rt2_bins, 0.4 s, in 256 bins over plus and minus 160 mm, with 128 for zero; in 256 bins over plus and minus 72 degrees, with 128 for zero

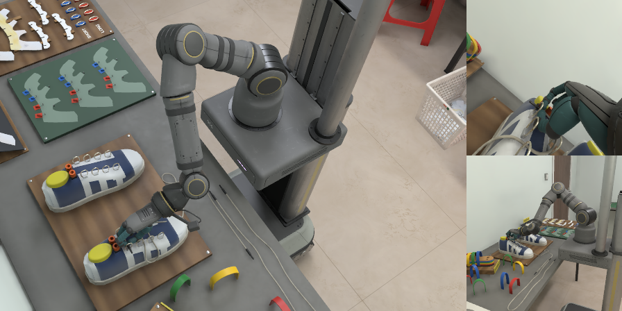R 546 160 920, 53 2 -85, 84 -8 53, 0, tips 15 31 90, 17 46 92, 6 38 53. Base. Camera 720 670 2103, -37 -41 -83, -82 56 9

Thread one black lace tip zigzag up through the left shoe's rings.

0 128 128 128 128 128 128 239 128 124 128 128 132 128 128 128 128 128 128 128
